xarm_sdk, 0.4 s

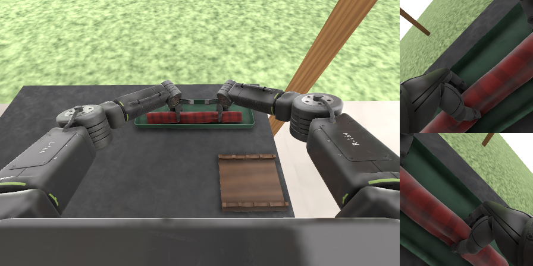R 608 -91 19, -26 0 -97, 97 2 -26, 26, tips 14 3 104, 19 43 106, 1 42 107, -12 42 103, -24 42 93. L 607 98 19, -26 0 -97, -97 0 26, 27, tips 13 -5 104, 20 -45 106, 6 -45 107, -11 -47 102, -23 -48 91. Base. Head 0 59. Camera 120 0 664, 51 0 -86, 0 -100 0
right.set_servo_cartesian([608.0, -90.7, 19.3, -165.1, -0.5, 91.0])
right.set_gripper_position(275)
right.move_thumb(14.2, 3.5, 104.4)
right.move_index(19.1, 42.8, 105.8)
right.move_middle(1.3, 41.5, 106.6)
right.move_ring(-12.0, 42.4, 103.4)
right.move_little(-24.1, 41.9, 92.8)
left.set_servo_cartesian([606.7, 97.6, 18.7, 164.9, 0.0, -90.1])
left.set_gripper_position(289)
left.move_thumb(12.5, -4.9, 104.3)
left.move_index(20.0, -45.2, 106.4)
left.move_middle(6.2, -44.6, 106.9)
left.move_ring(-10.7, -47.0, 101.7)
left.move_little(-22.8, -47.7, 91.3)
base.move(0.0, 0.0, 0.0)
head.move(0.0, 59.0)

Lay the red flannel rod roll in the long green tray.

right.set_servo_cartesian([611.3, -90.5, 19.1, -165.6, 0.0, 90.5])
right.set_gripper_position(121)
right.move_thumb(14.1, 35.5, 99.4)
right.move_index(15.6, 26.1, 97.8)
right.move_middle(4.0, 32.2, 101.5)
right.move_ring(-10.3, 36.5, 100.5)
right.move_little(-23.1, 39.8, 92.2)
left.set_servo_cartesian([609.4, 97.7, 18.7, 165.4, 0.1, -90.0])
left.set_gripper_position(135)
left.move_thumb(14.5, -39.9, 98.3)
left.move_index(16.1, -27.7, 98.8)
left.move_middle(3.7, -34.4, 101.7)
left.move_ring(-10.4, -45.1, 101.0)
left.move_little(-22.9, -47.4, 91.9)
base.move(-0.1, 0.0, 0.0)
